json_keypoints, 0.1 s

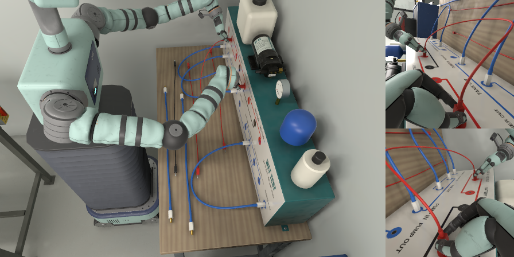R 626 56 205, 56 0 -83, 0 100 0, 3, tips 13 30 104, 13 53 105, 6 38 52. L 627 368 207, 59 -4 -80, 7 100 0, 4, tips 15 -28 105, 13 -51 106, 5 -38 52. Base. Camera 370 -695 1011, 5 57 -82, 100 -8 0
{"right": {"points": [559.0, 56.2, 304.9, 625.8, 45.1, 205.2, 625.8, 67.7, 205.2], "thumb": [13.4, 30.3, 103.9], "index": [12.7, 53.5, 105.5], "middle": [5.6, 37.7, 52.2]}, "left": {"points": [555.8, 373.3, 303.2, 627.9, 380.4, 206.8, 626.2, 356.5, 206.7], "thumb": [15.2, -27.7, 104.8], "index": [13.2, -50.5, 106.0], "middle": [5.0, -38.1, 52.3]}, "base": [0.0, 0.0, 0.000]}

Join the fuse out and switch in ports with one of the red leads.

{"right": {"points": [558.8, 56.3, 304.6, 625.6, 43.3, 204.8, 625.5, 69.6, 204.8], "thumb": [13.4, 26.3, 103.9], "index": [12.7, 56.4, 105.5]}, "left": {"points": [555.8, 373.2, 303.1, 627.9, 381.7, 206.6, 625.9, 354.9, 206.5], "thumb": [15.7, -24.7, 103.8], "index": [12.8, -54.1, 105.0], "middle": [5.0, -38.1, 52.2]}, "base": [0.1, 0.0, 0.000]}
